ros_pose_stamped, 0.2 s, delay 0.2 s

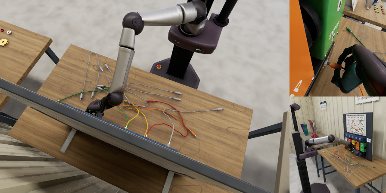R 721 -312 59, 40 0 -92, 1 -100 0, 2, tips 19 36 106, 19 60 107, 7 46 62, -10 44 55, -22 43 50. Base. Camera 837 43 998, -34 -14 -93, -39 92 0
pose: {position: {x: 0.7213, y: -0.3121, z: 0.0593}, orientation: {x: -0.979, y: -0.004, z: -0.204, w: 0.001}}
gripper: {position: 0.0018}
thumb: {thumb_x: 0.0186, thumb_y: 0.0362, thumb_z: 0.1057}
index: {index_x: 0.0193, index_y: 0.0605, index_z: 0.1074}
middle: {middle_x: 0.0065, middle_y: 0.0456, middle_z: 0.0625}
ring: {ring_x: -0.0098, ring_y: 0.0438, ring_z: 0.0553}
little: {little_x: -0.0220, little_y: 0.0425, little_z: 0.0503}
base: {forward: 0.0000, left: 0.0000, turn_left: 0.000}

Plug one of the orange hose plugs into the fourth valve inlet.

pose: {position: {x: 0.7229, y: -0.3097, z: 0.0593}, orientation: {x: -0.979, y: -0.004, z: -0.204, w: 0.001}}
gripper: {position: 0.0000}
thumb: {thumb_x: 0.0196, thumb_y: 0.0453, thumb_z: 0.1016}
index: {index_x: 0.0203, index_y: 0.0505, index_z: 0.1023}
middle: {middle_x: 0.0065, middle_y: 0.0456, middle_z: 0.0626}
ring: {ring_x: -0.0108, ring_y: 0.0428, ring_z: 0.0553}
little: {little_x: -0.0220, little_y: 0.0415, little_z: 0.0512}
base: {forward: -0.0001, left: 0.0000, turn_left: 0.000}
